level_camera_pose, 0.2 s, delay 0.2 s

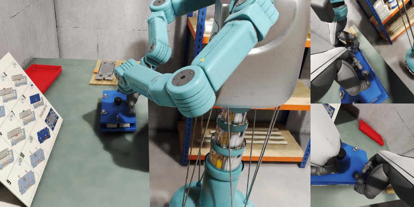R -66 572 1092, 0 100 0, -88 0 47, 5, tips 18 33 106, 18 62 108, 6 44 74. L -57 572 965, 0 100 0, 8 0 -100, 6, tips 18 -32 107, 18 -62 108, 6 -43 74. Base. Camera 635, 2 49 87, 100 -5 0
R483643523500600500412500547005t500500500i500500500m500500500 L486643491500600500508500400006t500500500i500500500m500500500 B500500500

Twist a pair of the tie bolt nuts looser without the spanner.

R483644523500600500414500551000t500504500i501495500 L486644491500600500507500400000t500495500i501506500
